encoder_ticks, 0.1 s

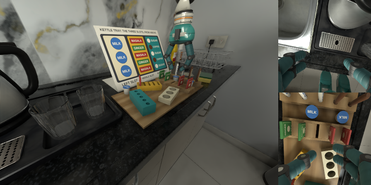R joints 77 95 -74 106 -80 81 16, 394 -430 111, -7 -2 -100, -98 -20 7, 30, tips 0 -24 146, 12 23 147, -12 23 147. L joints 133 73 -114 114 -63 72 -23, 410 208 219, 1 -1 -100, 19 -98 1, 70, tips 0 44 146, 12 -42 147, -12 -42 147. Torso joints 476. Base. Head -38 30. Camera 179 -56 213, 68 -53 -50, -62 -79 0
2924,3133,1210,3255,1139,2973,2233,30,0,-24,146,12,23,147,-12,23,147,3559,2873,756,3349,1336,2864,1784,70,0,44,146,12,-42,147,-12,-42,147,476,0,0,2048,1616,2389

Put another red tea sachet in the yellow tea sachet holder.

2896,3175,1204,3258,1149,2944,2278,30,0,-24,146,12,23,147,-12,23,147,3558,2873,755,3348,1336,2865,1783,70,0,45,146,12,-43,147,-12,-43,147,476,0,0,2048,1616,2389
